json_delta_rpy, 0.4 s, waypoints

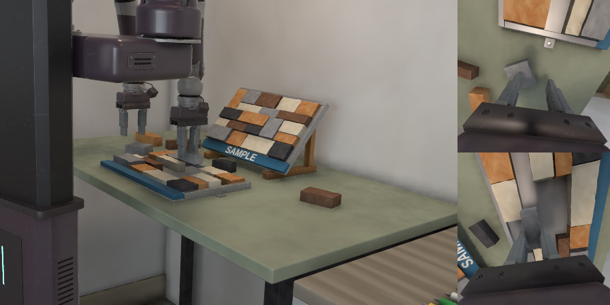R 378 7 74, 0 0 -100, -96 28 0, 28. L 445 285 79, -1 0 -100, -96 27 0, 52. Base. Camera -817 -956 413, 80 55 -22, 58 -82 5

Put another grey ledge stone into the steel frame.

{"right": {"position": {"x": -0.8, "y": 1.1, "z": -3.6}, "rotation": {"roll": 0.2, "pitch": 0.1, "yaw": -0.1}, "grip": 0.19}, "left": {"position": {"x": 0.0, "y": -0.3, "z": 0.1}}}
